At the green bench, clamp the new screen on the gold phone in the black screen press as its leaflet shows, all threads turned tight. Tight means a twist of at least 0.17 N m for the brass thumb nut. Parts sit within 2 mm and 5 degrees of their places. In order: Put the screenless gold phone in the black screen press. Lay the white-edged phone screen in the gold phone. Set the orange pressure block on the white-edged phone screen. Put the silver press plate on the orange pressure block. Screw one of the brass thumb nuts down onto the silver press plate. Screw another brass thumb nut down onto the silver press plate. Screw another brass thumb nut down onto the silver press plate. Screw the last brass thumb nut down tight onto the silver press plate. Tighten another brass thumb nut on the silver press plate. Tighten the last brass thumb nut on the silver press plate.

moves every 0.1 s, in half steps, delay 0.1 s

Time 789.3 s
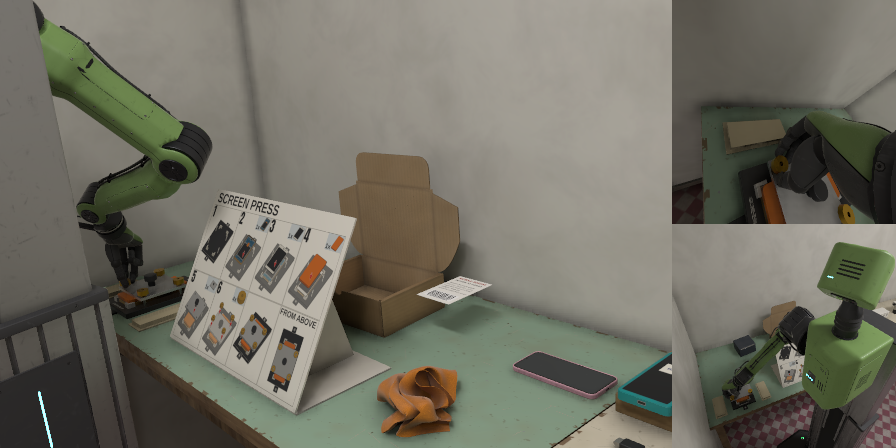C516 R367627619498600494513506599019t509529624i525563626m506562624r490543556e424551560

Rt504496500i499504499r500499505
Rt504498501i499502500m500503501r500499505
Rt503500500r500499506
Rt502501500r500499505
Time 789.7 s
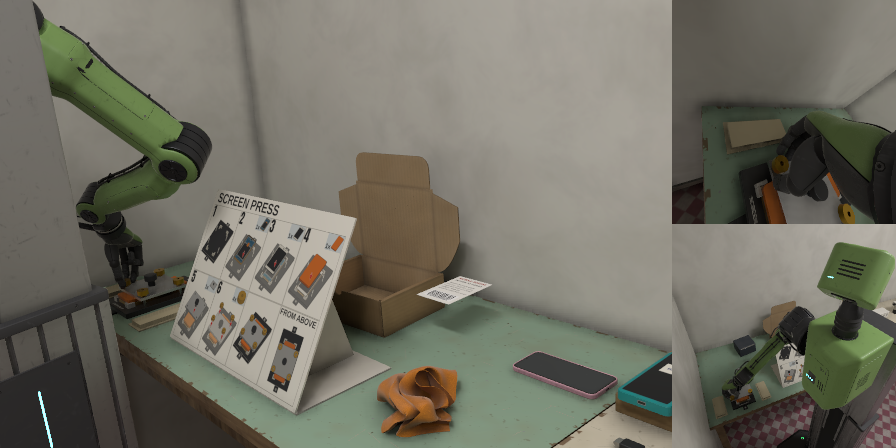C516 R367627619498600494513507599028t512525624i524568625m506568625r490541560e424551560

R499500498502486499500m500501500
R497500499506458499500t501500500r500500502
R497500497509436500500
R498500496511428500500
